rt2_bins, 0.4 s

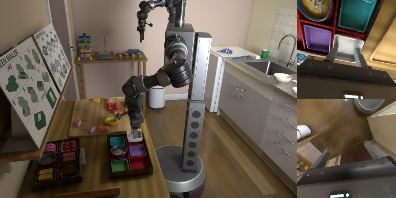R 364 -483 348, 0 0 -100, 0 100 0, 110. L 252 581 59, 0 0 -100, 30 -95 0, 50. Base. Camera 79 1567 753, 9 -90 -43, -99 -11 2

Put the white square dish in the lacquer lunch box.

0 128 128 128 128 128 128 0 128 128 109 128 128 128 132 128 128 128
